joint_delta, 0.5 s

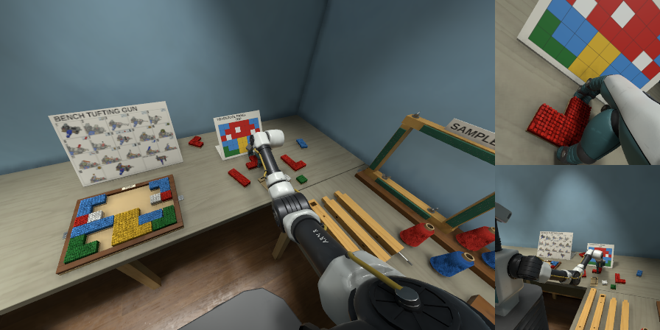R joints 52 17 58 18 -67 -10, 680 -380 24, 0 0 -100, 100 1 0, 76, tips 15 1 124, 24 92 125, 6 92 125, -10 40 66, -21 39 59. Torso joints 258. Base. Head -26 38. Camera 124 -42 600, 64 -34 -69, -43 -90 5

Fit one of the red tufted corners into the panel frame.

R505501509499487503483t501519500i500492500m500492499r500500495l501501497 B500500500
